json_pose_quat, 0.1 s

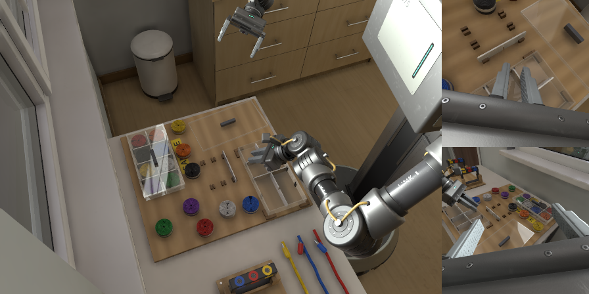R 468 -329 1012, 54 79 -27, 83 -47 30, 110. L 465 -12 812, 58 -38 -72, -55 -83 -1, 19. Base. Camera 676 609 1852, -9 -54 -83, -99 16 0
{"right": {"position": [0.468, -0.329, 1.012], "rotation": [0.193, -0.638, -0.478, -0.571], "gripper": 0.110}, "left": {"position": [0.465, -0.012, 0.812], "rotation": [0.103, 0.887, -0.268, 0.360], "gripper": 0.019}, "base": [0.000, 0.000, 0.000]}

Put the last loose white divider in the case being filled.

{"right": {"position": [0.468, -0.330, 1.012]}, "left": {"position": [0.484, -0.019, 0.812], "rotation": [0.139, 0.860, -0.347, 0.346]}}
